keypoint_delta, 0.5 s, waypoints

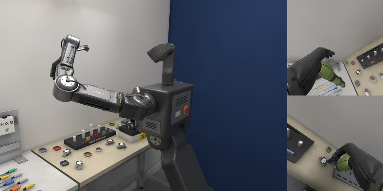R -135 518 1580, -8 99 6, -77 -10 63, 1, tips 15 39 124, 23 55 125, 7 55 125, -10 43 56, -22 42 51. L -423 195 1147, 0 100 0, 80 0 -60, 96, tips 15 12 123, 21 -106 124, 4 -106 125, -13 -107 122, -28 -104 102. Base. Camera 657, 1 23 97, 100 -3 0

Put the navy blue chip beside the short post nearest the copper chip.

R373500339501500501508501495t501510497i499495498m500495498r500499500l500500500 L499500499501500500501500500 B500500500
